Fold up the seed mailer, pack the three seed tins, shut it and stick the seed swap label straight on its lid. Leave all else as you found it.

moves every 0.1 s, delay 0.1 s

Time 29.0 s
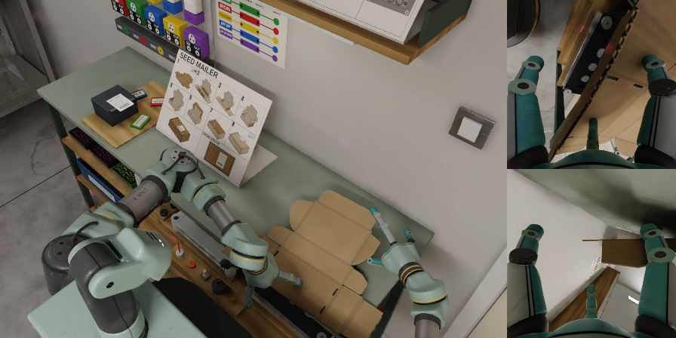C546 R583753434478526594404477483142t500418647i572541646m429541647e568730314 L506776411521595524468484593142t500584645i571459647m424461645e447707448

R506493501487506518500i494500502 Lt500491504m515494504
R501488500488503516500 Lm516495504
R492478496492497510500
R481469491495490505500i495502501 Lt500490503m516495503
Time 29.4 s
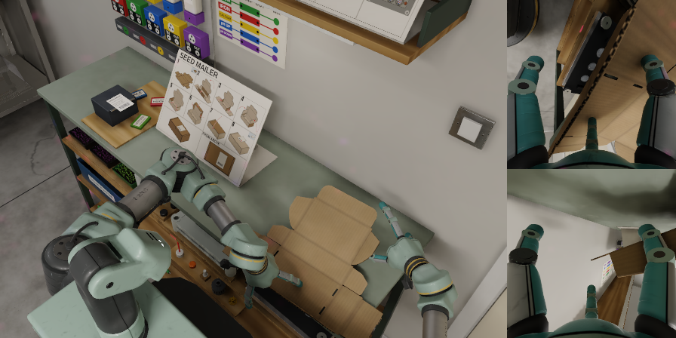C546 R585752434477535591409458493142t500418647i570539647m429541647e570723316 L506776411522595524467484593142t500584646i571459647m426459646e448707448

R471468486497485502500 Lm516496503
R463474482497483500500i498504500
R457485478497483500500 Lm513499503
R457496478497485499500i501504499
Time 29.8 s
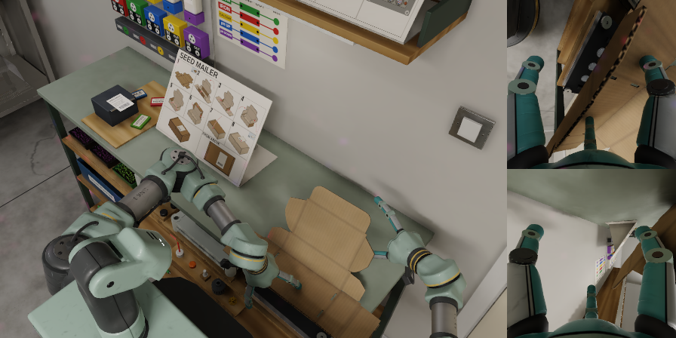C546 R578743430464538585413454484142t500418647i567539648m429541647e574717314 L506776411522595523468484593142t500582646i571459647m431455646e447707448

R463508482497490499500i502504499 L497507498498502503500m512500503
R470516487498494499500i504504498 Lm512501503
R476520490498497500500i505503498 Lm511501503
R476519491i505502498 Lt500492503m511502504
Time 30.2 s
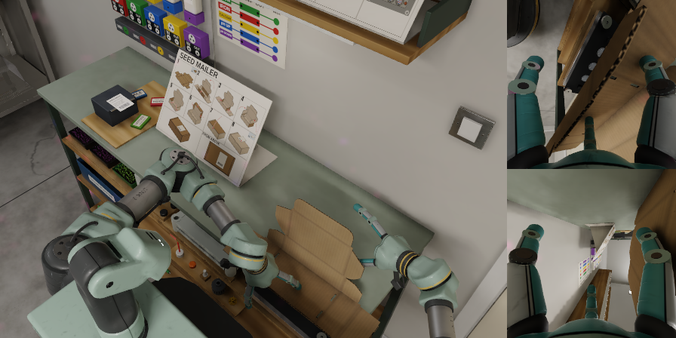C546 R566744424454541579415455474142t500418647i567542648m429541647e575716310 L506776411522595523468484594142t500582646i571459647m431455646e447707448

R474515491499499500500i505502497 Lm511503504
R473513491i505502497
R475512493i505502497 Lm510504504
R479514494i505502498 Lm510505504
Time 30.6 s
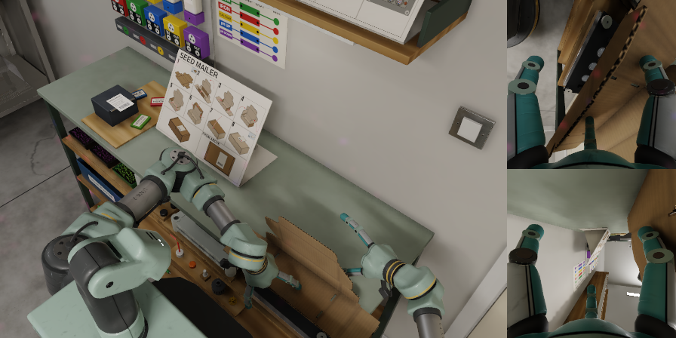C546 R558749421453542577415455473142t500418647i569542647m429541647e574719306 L506776411522595523469484594142t500582647i571459647m431455646e447707448

R482516496499500500500i506502498 Lm510505504
R485516496498500499500 Lm509506504
R488514496497500498500
R490511496496500497500i506501497 Lm509506504
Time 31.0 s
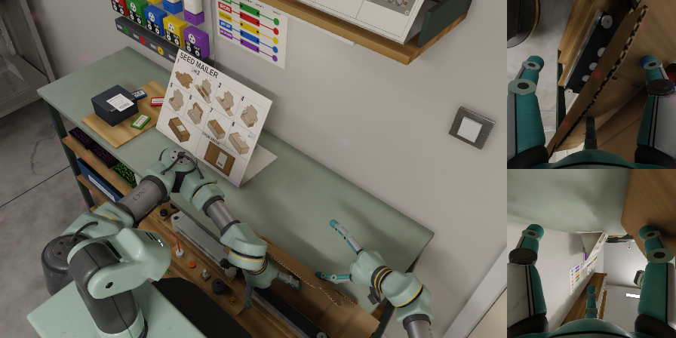C546 R552754419453543577415454473142t500418647i569542647m429541647e574721305 L506776411522595523469484594142t500583646i571459647m430457647e447707448

R492509496496500497500i509502496 Lt500490504
R493507497 Lm510506504
Ri514503495
R495504499499500499500i516503494
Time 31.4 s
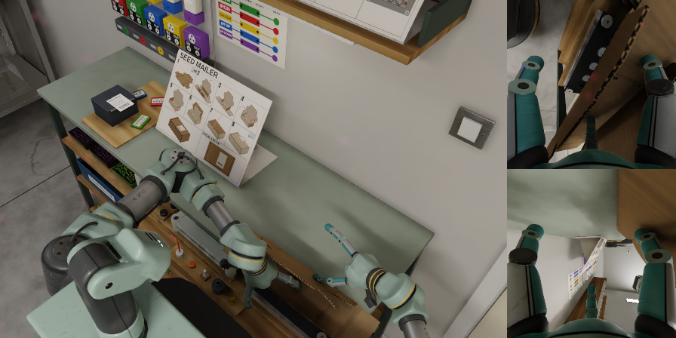C546 R550756418454547575414456475142t500418647i564540649m429541647e574720305 L506776410523595523470484594142t500583647i571459647m429458647e447707448

R496504499i518504493 Lt500489503m510506503
Ri519504492
Ri520505491
Ri522505491
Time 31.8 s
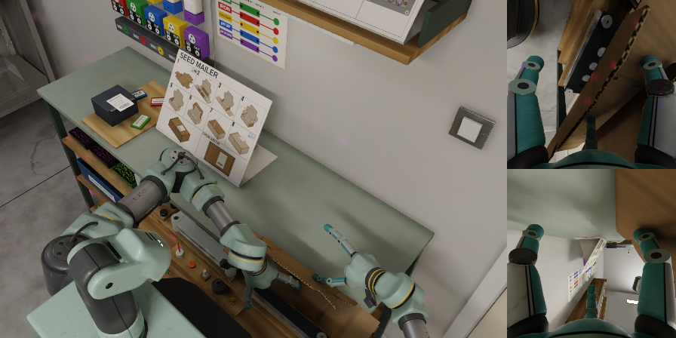C546 R550756418454548575414455475142t500418647i563539649m429541647e574720305 L506776410523595524470484594142t500583646i571459647m429458646e447707448

R497503500i523506490 Lm509507504
R500500502503500501500i524506489
R505495504505500502500i525506488 Lt500488503
R513486505505500502500i525507488
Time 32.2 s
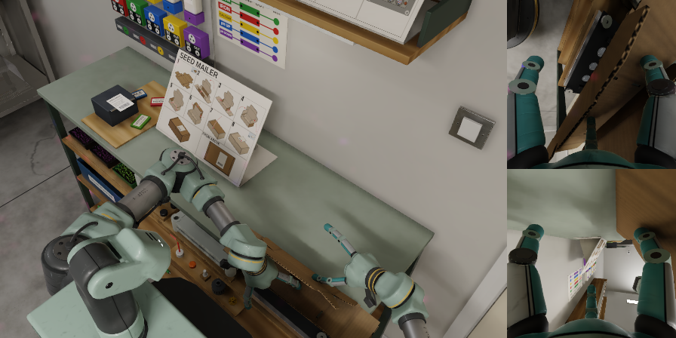C546 R550756419454547575414455475142t500418647i565539649m429541647e574720305 L506776410523595524470484594142t500583646i571459647m429458646e447707448

R521478506504500501500i523507488
R533477508 Lt500488504m510508505
R541480509i512504492
R547486500501502500500i505502496
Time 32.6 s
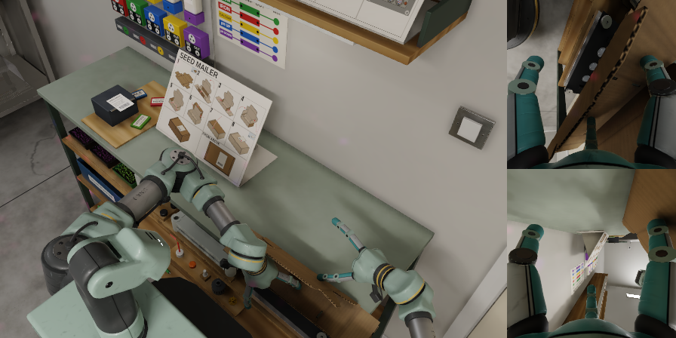C546 R555751421453543577415454473142t500418647i584544641m429541647e574720306 L506776411522595523470484594142t500582646i571459647m429458646e447707448

R548490488501503500500i500499500
R549493476500505500500i497498502
R548493471500506500500i494497503 Lt500488504
R547494470500506500500i490498505 Lm511508504
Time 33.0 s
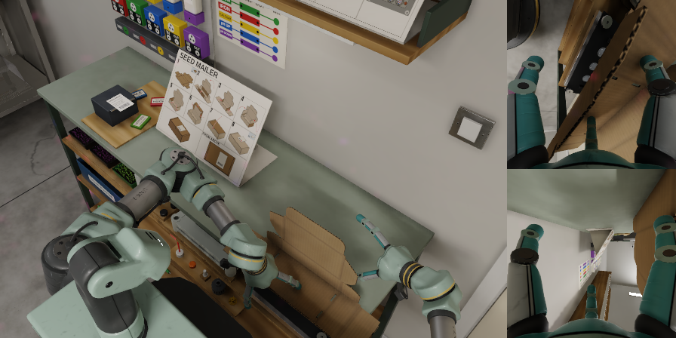C546 R571748419455542579414455475142t500418647i586544639m429541647e575718306 L506776411522595523470484594142t500582646i571459647m429459647e447707448

R543495469500505500500i488499505
R522499460499499499500i490499505
R496504451498492498500i494499503
R471510446497487498500
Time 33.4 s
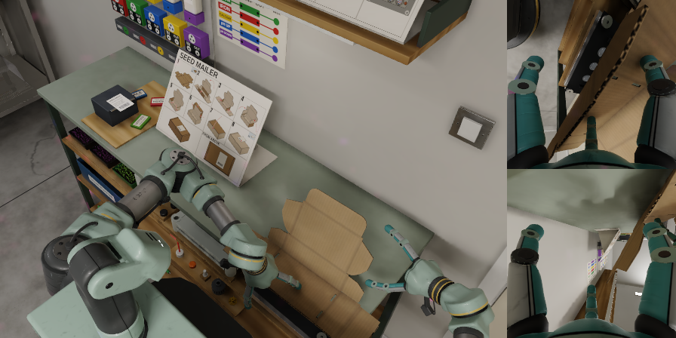C546 R585747409459542581413455479142t500418647i574542645m429541647e576716299 L506776410522595523470484594142t500583646i571459647m429459647e447707448

R457514448497485498500 Lt500487504
R448518455497484498500
R443520461497483498500
R440522466497483498500 Lt500487505
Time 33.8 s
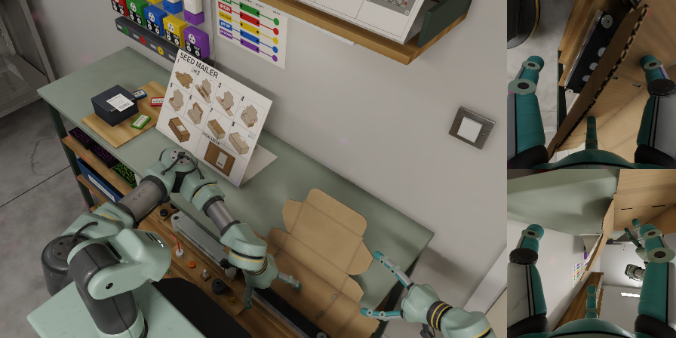C546 R574751392449546573416456469142t500418647i571541647m429541647e576715285 L506776410522595523470484594142t500582646i571459647m429459647e447707448

R441522469496484498500
R457516478497488498500
R475508488 Lt500487504
hold
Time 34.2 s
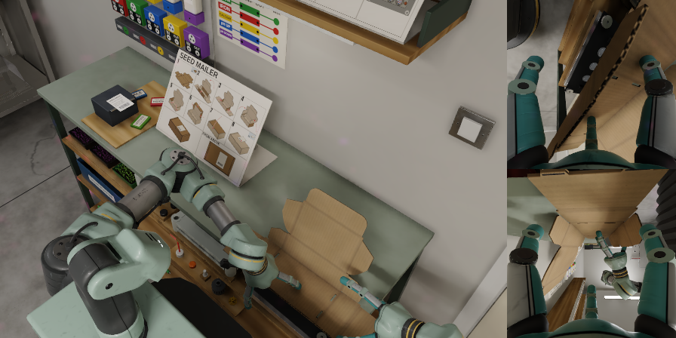C546 R555758381438550561422457455142t500418647i571541647m429541647e575717278 L506776410522595523470484594142t500582647i571459647m429459647e447707448

hold
R499499500
Lt500488503
hold
Lt500489503
hold
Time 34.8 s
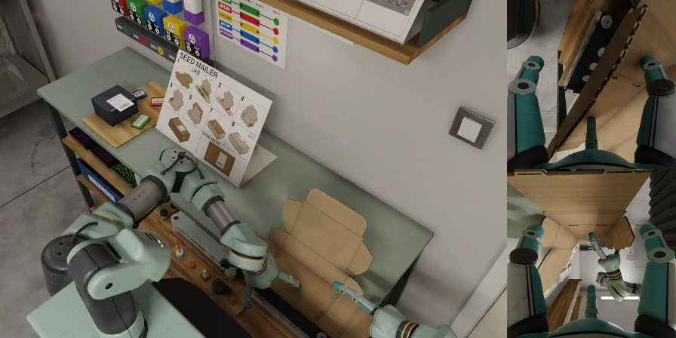C546 R554759380437550560422457454142t500418647i571541647m429541647e575717278 L506776410522595523470484594142t500582647i571459647m429459647e447707448

R500499501
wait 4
Rt500496498i504502498m496503498
Rt500486492i512507493m487507493 Lt500489504
Rt500478485i519511486m480511486
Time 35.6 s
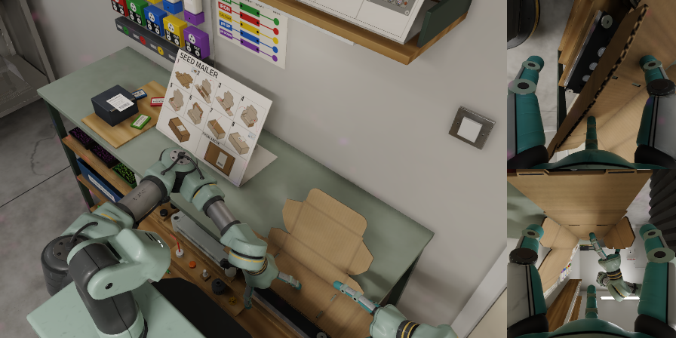C546 R554759380437550560422457454142t500415646i573542646m427542646e575717278 L506776410522595523470484594142t500582647i571459647m429459647e447707448

Rt500479483i520512484m480511484
hold
Rt500494494 Lt500490503m510508504
Rm497502497
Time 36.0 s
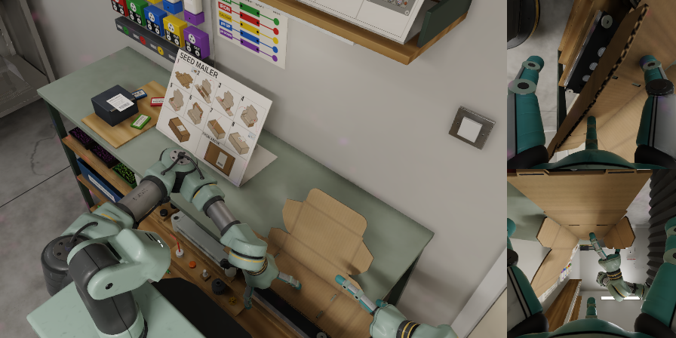C546 R554759380437550560422457454142t500393629i593554631m407553631e575717278 L506776410522595523470484594142t500582647i571459647m429459647e447707448

hold
R498499500
R496499500 L495507499498501502500
R493500502t500504503i496498503m504498503 L493506498498503502500m510507505
R482502512498500499500t500505504i495497504m505497504
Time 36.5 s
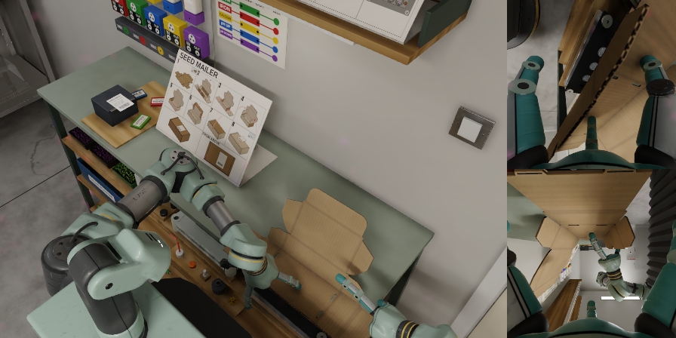C546 R553759380437550560422457454142t500392628i594555629m405555629e575717278 L506776410523595523471484594142t500583646i571459647m428460647e447707448

R472505523497500497500t500508507i492495506m508495506 L494506498
R471505525497500496500t500503502i497498503m504498503 Lm512505504
R479504519498500496500t500509506i487492509m513492509 Lm513504504
R490503508498500497500t500503502i495497503m505497503 Lm513503504
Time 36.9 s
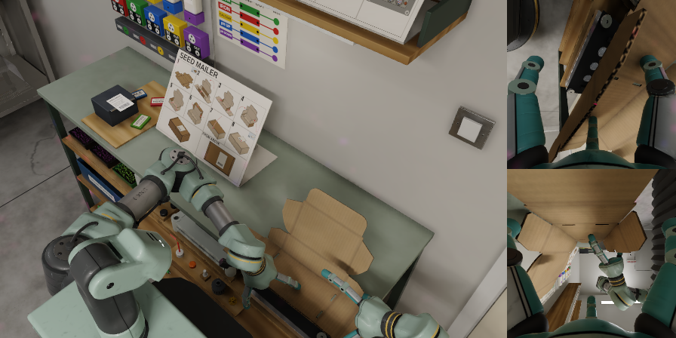C546 R546761387439554558421458456142t500399633i587550636m414550636e575718283 L505776410523595523473483595142t500582646i571459647m427461647e447707449

R496502502t500498499i493496505m509495507 Lm513503504
R500502498498500499500t500496497i496498503m508496506 Lm514502504
R501502498498500499500i493496506m509495507
R502502497i490494507m509495506
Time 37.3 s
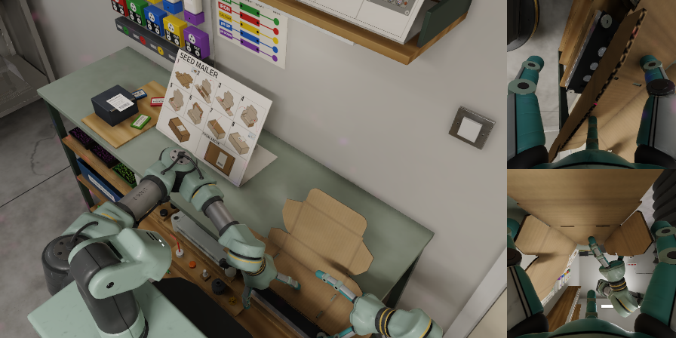C546 R545762387439556557420458456142t500397632i579545641m424544643e575718284 L505776410523594523472483595142t500582647i571459647m428461647e447707449

R502502497499500498500i489494505m507496503 L495506498497500503500m514501503
R502503497499500498500i489494503
R501503498499500498500i502501499m507496500 Lm514501503
R501503499499500498500t500505504i493496503m508496503 L495506498m514501504
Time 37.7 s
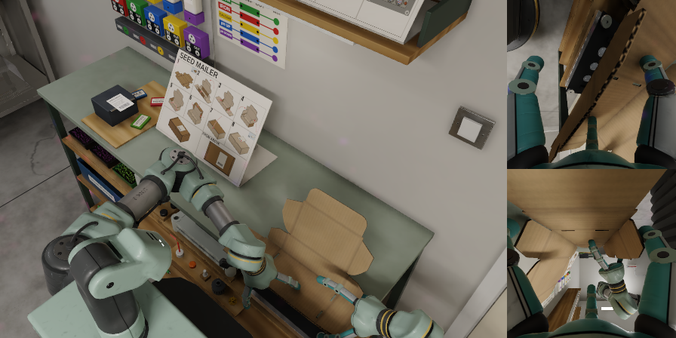C546 R546763386440557556420459457142t500397632i568540646m432539647e576717284 L505776410523595523472484595142t500582647i571459647m428461646e447707449

R500503500t500515509i477486505m522487505 Lm514500504
R499503500499500498500t500525512i459476503m536479503
R498504501498500499500t500532511i452472495m546474495 Lt500491503m514500504
R498503501498500498500t500526507i466480494m534481494
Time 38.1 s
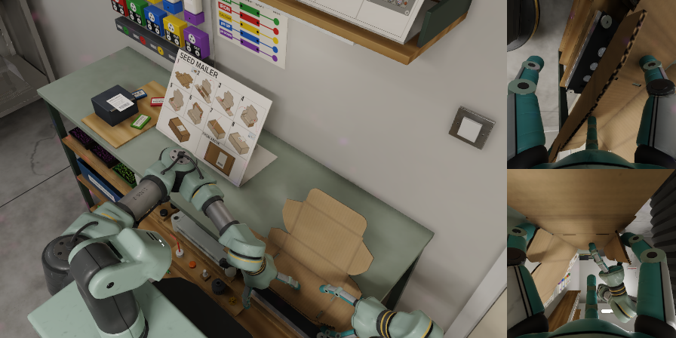C546 R547765386442559555419460457089t500421644i536521650m468519650e576717284 L505776410523595523472484595142t500582647i571459647m429460646e447707449

R498503501t500536505i463478478m535479476 Lm514500504
R497504501t500536498i480488486m521488483
R497504501498500499500t500520498i496497496m506497494 Lm514499504
R497504501498500498500t500490499i509506508m492506508
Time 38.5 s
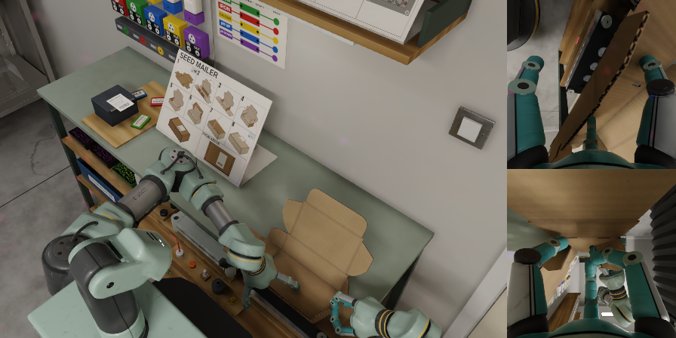C546 R546766386442561555418460458020t500458647i508502635m496501634e576717285 L505776410523595523472484595142t500582647i571459647m430459647e446707449

R496503502497500497500t500479500i507506510m493506511
R495504502497500497500t500483500 Lt500492503
R493504503497500497500t500499500i507507506m495503504
R493505503497500497500t500514499i497501499m507496495 Lm511501503
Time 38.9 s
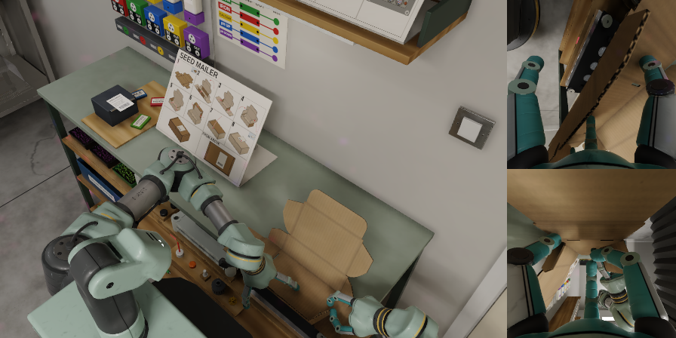C546 R546767387445564553417462459037t500443647i508502641m488507645e576716286 L505776410523595523472484595142t500582647i571459647m431458647e446707449

R491506505497499498500t500524497i488495492m518489486
R489506506497499498500t500532493i480490483m527484477
R489504508497500498500i483492486m521488482 Lt500493503m510501503
R488502509497500497500t500520494i489499493m513496490
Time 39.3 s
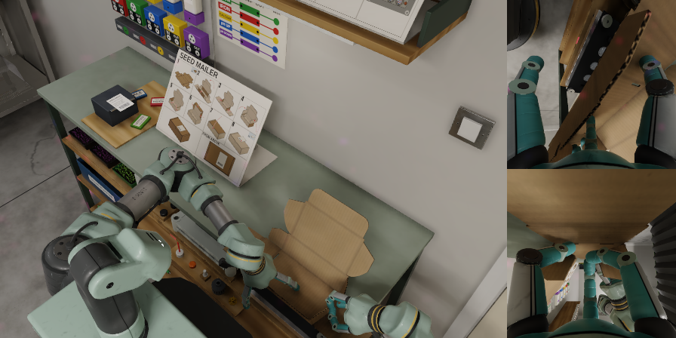C546 R544769388446567551416463460011t500474642i505494635m495497637e576716289 L505776410523595523472484595142t500582647i571459647m431458647e446707449

R487502511t500506499i491504498m509501496
R487501511t500495503i498508503m503505501 Lt500493502m509501503
R488502511t500496502i491504499m510500497
R486502512t500505499i486499494m515495491 Lm509502503
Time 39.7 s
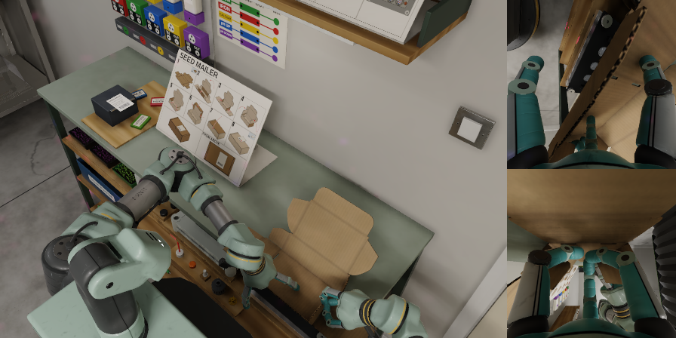C546 R541770391447569550416464461008t500477642i505497638m494500640e576716292 L505776410523595523472484595142t500582647i571459647m430459647e446707449

R484502514t500513495i478493486m524489483 Lt500494502m509502503
R483502515t500514494i476492482m527488479
R483502514t500509495i476494482 Lm508502503
R484501508t500509495i478496484m524492481
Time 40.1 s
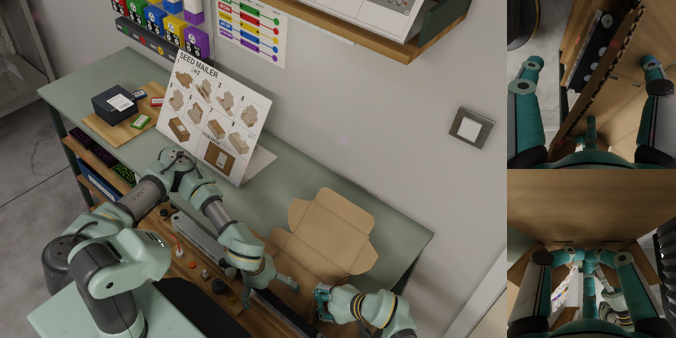C546 R536771396447569550416464460004t500483640i504493638m496497640e575718298 L505776410523595522473484595142t500582647i571459647m430459647e446707449

R483500501t500503499i483500491m518496488
R484499496t500497502i489503497m511499494
R484499493t500496502i491504498m509500496 Lt500494502m508501502
R489499494t500497501m509500495
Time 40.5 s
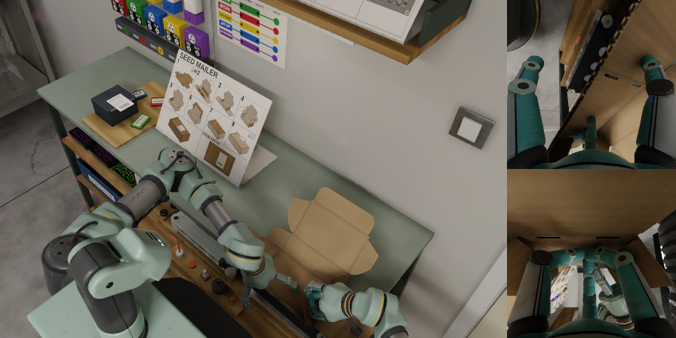C546 R532771396447569550416464460006t500481642i505494640m495498642e575719299 L505776410523595522473484595142t500582647i571459647m430459647e446707449

R494499498
R504500506
R512500514
R518499521t500501500i490501495m512497492 Lm507501503
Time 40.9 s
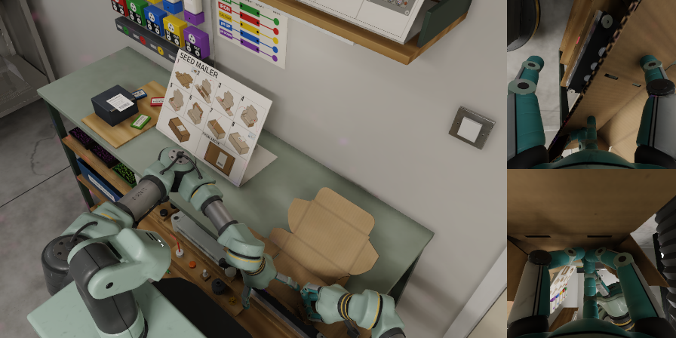C546 R531771396447569550416464460005t500480642i504495640m494500642e575719299 L505776410523595522473484595142t500583646i571459647m430459647e446707449

R520499523t500503499i486499492m516495489
R515499518t500506497i483497489m519493486
R507498509t500508496i480496486m522491483
R495499497t500509495i478494483m524490480
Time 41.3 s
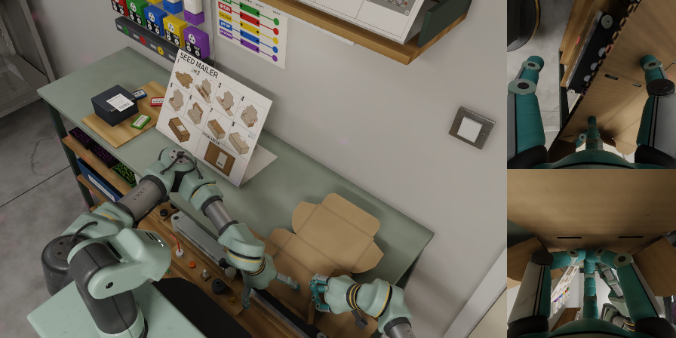C546 R537771402447569550416464461003t500484641i504495640m495499642e575719304 L505776410523595523473484595142t500583646i571459647m428460647e446707449

R487499487t500511494i475493479m527489476 Lm509500502
R489499484t500509495i478495482m524491479 Lm509499502
R497498485t500503498i483499489m518494486
R512497481t500497501i490502495m512498493
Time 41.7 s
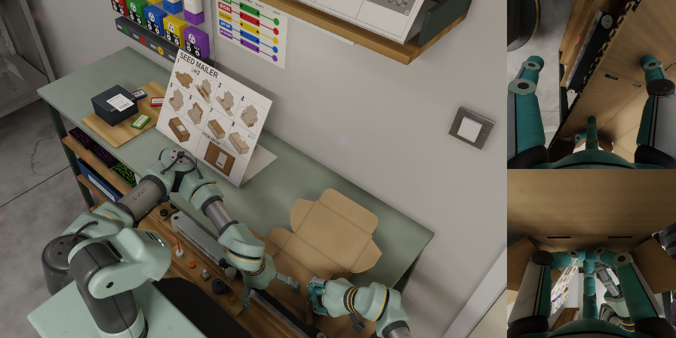C546 R534771398447569550415464461003t500484641i504494639m495498641e575719300 L505776410523595523473484595142t500583646i571459647m429460646e447707449

R524496474501500501500t500495502i492504497m509499495
R534496467502500502500
R535495466
R526496475t500503499i488501494m514496491 Lm509499503
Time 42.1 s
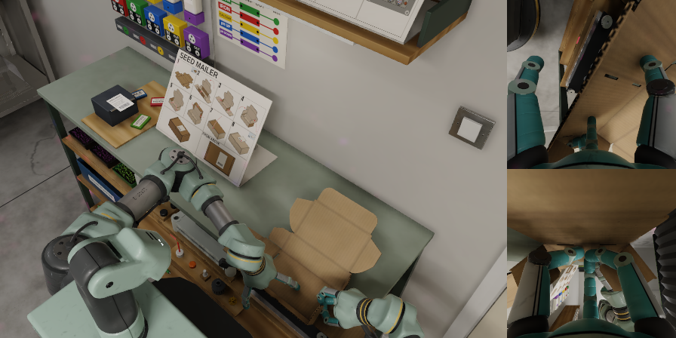C546 R543770389446567551416463460006t500479642i504495640m494500642e576717290 L505776410523595523473484595142t500583646i571459647m429460646e447707449

R514497486501500501500t500495504i509512506m493508504
Rt500503505i509512507
Rt500505504m493506504
Rt500503499i498501500m502499499
